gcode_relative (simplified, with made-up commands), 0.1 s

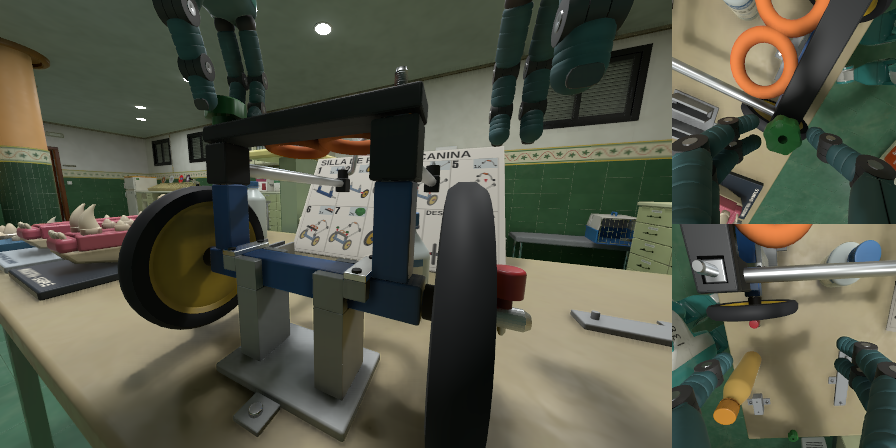R 339 -167 1133, 0 1 -100, 81 -58 0, 102, tips 0 -60 145, 12 59 147, -12 59 147. L 442 61 1158, 0 0 -100, -98 21 0, 45, tips 0 31 146, 12 -32 147, -12 -30 147. Base. Head -8 9. Camera 199 -13 1076, 98 -14 -15, -14 -99 0

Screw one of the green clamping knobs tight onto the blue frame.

T2 G91 G1 X0.5 Y-0.5 Z0.0 A0.0 B0.0 C12.1 S46.6
